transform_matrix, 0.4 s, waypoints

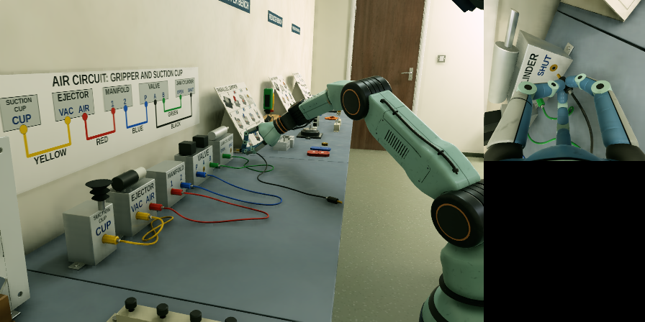R 625 -479 49, 82 0 -58, -58 0 -82, 6, tips 0 -7 142, 12 3 144, -12 3 144. Base. Camera 234 850 371, 28 -92 -26, -96 -29 0
matrix: 0.000 -0.579 0.815 0.625 -1.000 -0.005 -0.004 -0.479 0.006 -0.815 -0.579 0.049; gripper: 0.006; thumb: 0.000 -0.007 0.142; index: 0.012 0.003 0.144; middle: -0.012 0.003 0.144
base: 0.000 0.000 0.000

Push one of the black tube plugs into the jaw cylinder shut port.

matrix: -0.003 -0.576 0.817 0.627 -1.000 -0.004 -0.006 -0.479 0.007 -0.817 -0.576 0.048; gripper: 0.014; thumb: 0.000 0.007 0.132; index: -0.016 -0.009 0.124; middle: 0.017 -0.009 0.123
